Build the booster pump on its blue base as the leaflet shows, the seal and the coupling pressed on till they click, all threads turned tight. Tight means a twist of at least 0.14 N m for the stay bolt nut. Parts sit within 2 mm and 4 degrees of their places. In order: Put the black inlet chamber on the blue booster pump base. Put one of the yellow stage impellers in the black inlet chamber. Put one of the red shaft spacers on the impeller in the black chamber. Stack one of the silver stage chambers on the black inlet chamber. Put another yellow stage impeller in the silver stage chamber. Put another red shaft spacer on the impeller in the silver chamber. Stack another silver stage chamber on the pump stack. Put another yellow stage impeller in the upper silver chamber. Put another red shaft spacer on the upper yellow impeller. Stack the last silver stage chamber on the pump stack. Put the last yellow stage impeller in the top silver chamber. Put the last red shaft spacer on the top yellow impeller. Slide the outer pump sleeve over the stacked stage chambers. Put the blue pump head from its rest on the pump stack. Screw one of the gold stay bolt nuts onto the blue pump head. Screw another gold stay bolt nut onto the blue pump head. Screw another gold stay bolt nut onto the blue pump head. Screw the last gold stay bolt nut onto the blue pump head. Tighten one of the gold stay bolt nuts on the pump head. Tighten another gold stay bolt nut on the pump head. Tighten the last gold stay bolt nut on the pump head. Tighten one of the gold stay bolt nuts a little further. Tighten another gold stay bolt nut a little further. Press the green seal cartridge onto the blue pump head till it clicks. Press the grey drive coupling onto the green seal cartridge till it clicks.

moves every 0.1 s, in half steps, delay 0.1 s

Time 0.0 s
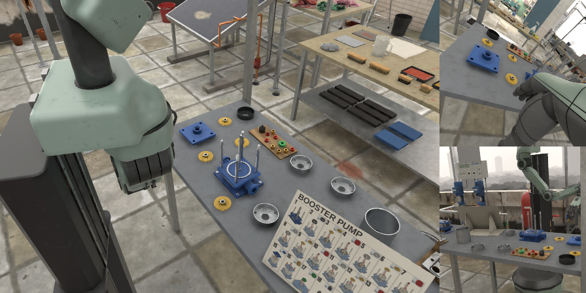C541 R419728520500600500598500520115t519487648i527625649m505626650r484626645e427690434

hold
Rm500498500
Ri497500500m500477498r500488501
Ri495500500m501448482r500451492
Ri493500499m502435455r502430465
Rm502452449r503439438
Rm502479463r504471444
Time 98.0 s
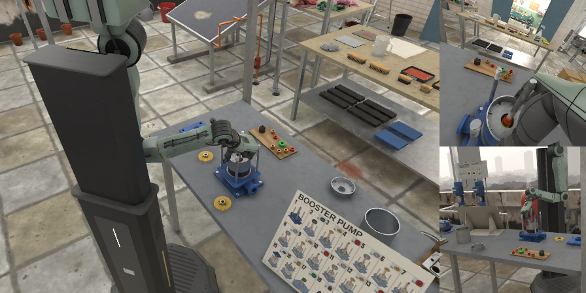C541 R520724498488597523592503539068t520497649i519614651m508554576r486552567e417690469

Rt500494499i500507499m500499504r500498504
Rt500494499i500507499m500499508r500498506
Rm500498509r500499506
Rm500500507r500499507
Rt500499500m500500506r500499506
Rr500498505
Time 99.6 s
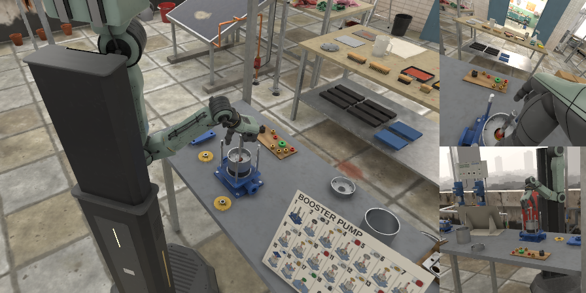C541 R520698501490597523595502532059t519503649i519610650m508552589r487548579e427691468

R494474557502528500500t500510496i500489496
R492484561502530500500t501510490i501489490
R494488557500532500500t501510485i501490485
R493490553500532498500t501507487i502491485
R492496547502534498500t502506489i502491490
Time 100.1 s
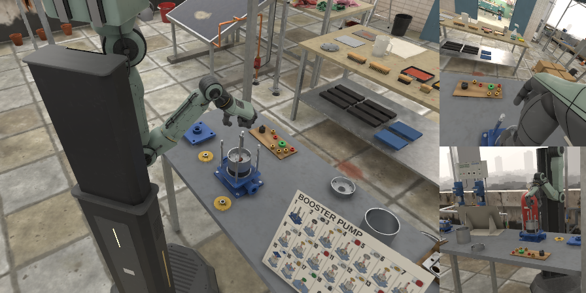C541 R518693516498597525600501503033t521520635i521592635m508552589r487548579e428691467

R488502539502536498500t502507494i502491496
R483508536500536498500i501497499
R475518536500534500500t500503499i500497500
R463536538500532500500i500498500
R453550537500532500500
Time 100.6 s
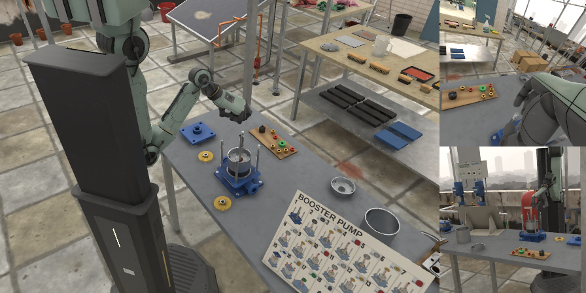C541 R513698527508597524595500469023t522526629i523583631m508552589r487548579e428691466

R443564529500530502500t500503500
R435576522502528502500t500502499i500498499
R433582512502526502500t501505499i501495498m500500498r500500498
R436584505500526502500t500502500i500500499m500500501r500500501
R437584501500528502500t500502500i500498500m500501500r501500500
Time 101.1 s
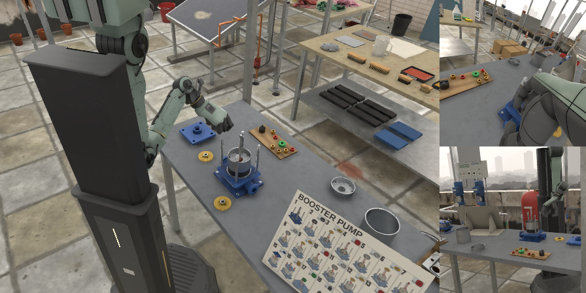C541 R495719532515597521583499444016t523530628i523579629m508552588r487548578e426690458

R435584503500528502500i500503501m500500501r500500501
R435584503500526502500i500502501
R441582502501524504500
R455570501501520504500
R472554502501514504500
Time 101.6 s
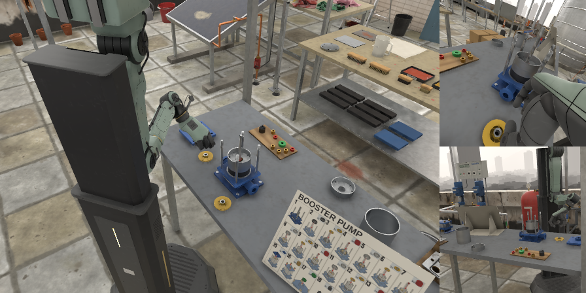C541 R479741532520596517567499426017t522531628i523582631m508552589r487548579e428691458

R488528502
hold
hold
hold
R512528508
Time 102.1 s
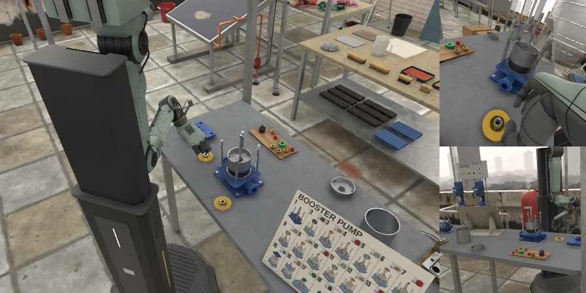C541 R478745533519597517565500424017t522531628i523582631m508552589r487548579e429691459

R522554518
R520560516
R510554510
R503540503
R500524500500500500500
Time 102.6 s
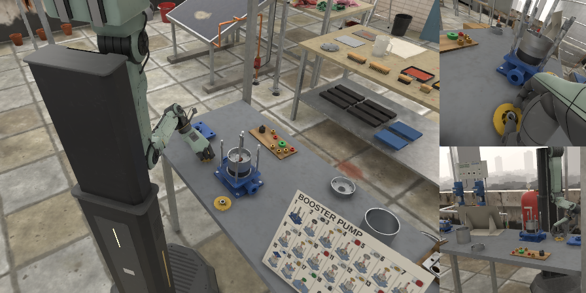C541 R482759536519597517565500424017t522531628i523582631m508552589r487548579e429691463

R500510498
hold
hold
Rt500501501i500499501
Rt500504501i500496501
hold
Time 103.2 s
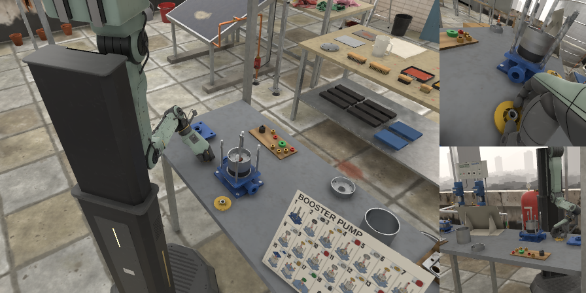C541 R482760536519597517565500424017t522531628i523581630m508552589r487548579e429691464

R500504500t500504500i500495500
Ri500495500
Ri501495500
Rt500502500i501495500
Rt500503500i501495500
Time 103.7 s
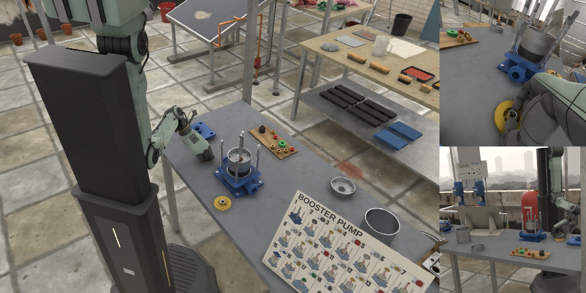C541 R482760536519597517565500424008t523536628i524574630m508552589r487548579e429691464

Rt500501500i500499500
Rt500505498i501495497m500500498r500500498
Rt501510495i502490494m500500496r500500496
Rt501512495i502488494
Rt501513495i502487494m500500496r500500496
Rm500500496r500500497
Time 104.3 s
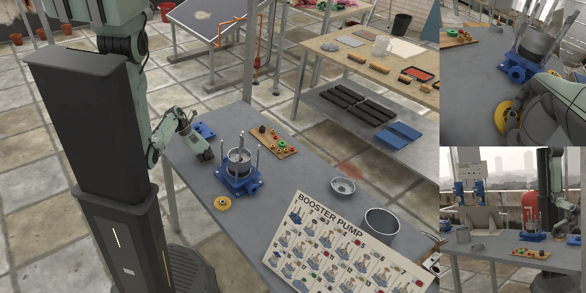C541 R482760536519597517565500424006t523538627i525572630m508552585r487548576e429691464

Rm500500496r500500497
Rm500500496r500501497
hold
R500498500m500500496r500501497
R500470500500498500500
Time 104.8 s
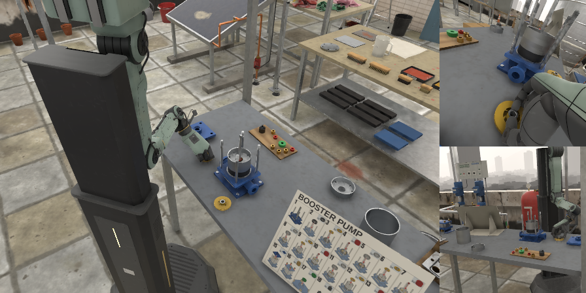C541 R482760536519597517565500424005t523538628i524572630m508552580r487549571e429691464

R500436500500494500500t501511496i502489494m500501497r500501497
R502408500500486500500t500506498i501493497m500501498
R503396497500476500500t500508497i501491496m500502498r500501498
R508390498500472500500t501509496i502490495m500501499r500502499
R512390498500472500500t501510496i502489494
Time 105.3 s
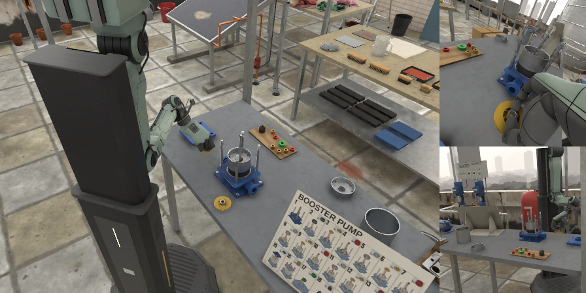C541 R482738536516597520575501434006t522538628i524572631m508554576r487551568e428690457

R520392500500470498500t501512495i502488493
R528396498500466498500i502487493
R538408496500464498500t502514494i503486492
R548422496500462498500
R558440496500462500500
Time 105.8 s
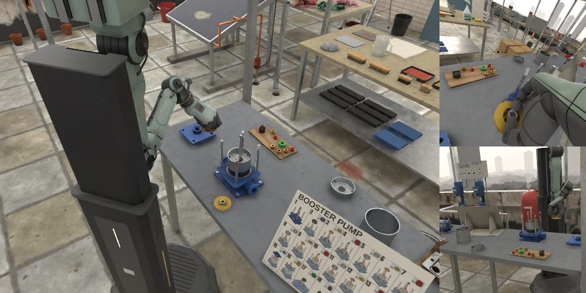C541 R489711535509597524592501461006t523538628i525572631m508554575r487552567e425690457

R564456495500464500500
R565468490502470498500
R566476484502474498500
R565480478500476498500
R557480468502478498500
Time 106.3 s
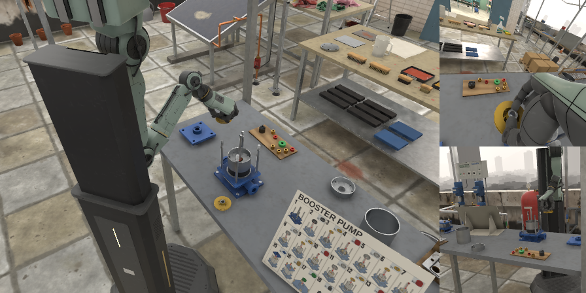C541 R509700531500597525600501494006t523538628i525572631m508554575r487552567e425691464

R546478457502478498500
R539478451500476498500
R527480443500478498500
R517482435500482498500
R512482432500482500500
